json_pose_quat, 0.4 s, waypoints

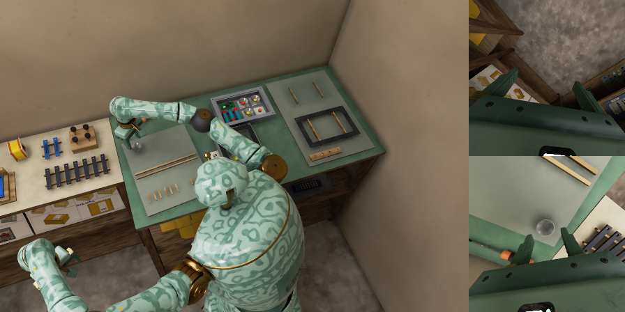R 705 -86 874, -1 0 -100, -14 99 0, 54. L 525 440 880, -1 -1 -100, -1 100 -1, 110. Base. Camera -64 423 2138, 27 -46 -85, -82 -57 5
{"right": {"position": [0.705, -0.086, 0.874], "rotation": [0.003, 0.068, -0.998, -0.001], "gripper": 0.054}, "left": {"position": [0.525, 0.440, 0.880], "rotation": [0.003, 0.003, -1.000, 0.004], "gripper": 0.110}, "base": [0.000, 0.000, 0.000]}

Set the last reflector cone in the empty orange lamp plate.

{"right": {"position": [0.707, -0.090, 0.832], "rotation": [0.003, 0.069, -0.998, -0.001]}}
